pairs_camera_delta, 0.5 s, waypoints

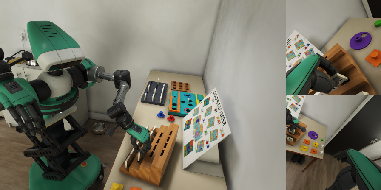R -354 80 607, -7 87 49, 86 30 -42, 96, tips 15 -12 123, 21 106 124, 4 106 125, -13 107 122, -28 104 102. L -9 252 872, 4 84 54, -94 -15 31, 3, tips 14 -37 124, 23 -54 125, 6 -56 125, -10 -42 56, -22 -42 51. Base. Camera 755, 7 -87 -48

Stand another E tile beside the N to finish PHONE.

R: position x=+0 y=+0 z=+0 rotation rx=-0.1 ry=+0.1 rz=-0.1 | L: position x=-3 y=+4 z=+3 rotation rx=-0.1 ry=-1.0 rz=-1.3 grip=-3 thumb thumb_x=+1 thumb_y=-14 thumb_z=-5 index index_x=-2 index_y=+8 index_z=-3 middle middle_x=+0 middle_y=+7 middle_z=-3 ring ring_x=+1 ring_y=+1 ring_z=+0 little little_x=+1 little_y=+1 little_z=+1 | base forward=+0 left=+0 turn_left=+0.0
